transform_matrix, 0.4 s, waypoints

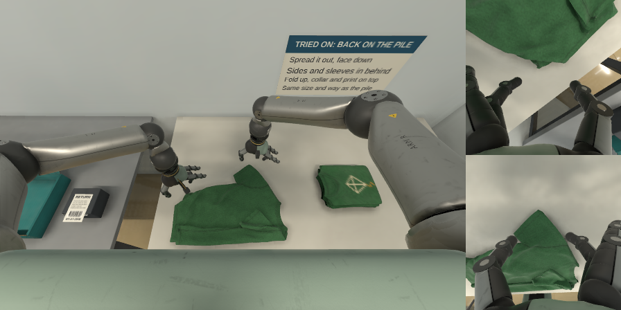R 574 -96 115, 5 -1 -100, 1 -100 1, 82, tips 0 -55 145, 23 101 131, 0 45 146, -23 103 129. L 434 215 120, 0 0 -100, -61 79 0, 82, tips 0 55 146, 23 -103 129, 0 -44 147, -23 -103 129. Base. Head 0 57. Camera 126 1 847, 54 0 -84, 0 -100 0
right matrix: 0.999 0.006 0.048 0.574 0.007 -1.000 -0.007 -0.096 0.048 0.007 -0.999 0.115; gripper: 0.082; thumb: 0.000 -0.055 0.145; index: 0.023 0.101 0.131; middle: 0.000 0.045 0.146; ring: -0.023 0.103 0.129
left matrix: -0.791 -0.612 0.003 0.434 -0.612 0.791 0.004 0.215 -0.005 0.001 -1.000 0.120; gripper: 0.082; thumb: 0.000 0.055 0.146; index: 0.023 -0.103 0.129; middle: 0.000 -0.044 0.147; ring: -0.023 -0.103 0.129
base: 0.000 0.000 0.000
head: -0.001 1.000

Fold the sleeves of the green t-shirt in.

right matrix: 1.000 0.007 0.023 0.583 0.007 -1.000 -0.007 -0.090 0.023 0.007 -1.000 0.095; gripper: 0.060; thumb: 0.000 -0.042 0.145; index: 0.023 0.103 0.130; middle: 0.000 0.034 0.147
left matrix: -0.780 -0.626 0.002 0.440 -0.626 0.780 0.006 0.210 -0.005 0.003 -1.000 0.099; gripper: 0.055; thumb: 0.000 0.041 0.145; middle: 0.000 -0.030 0.147
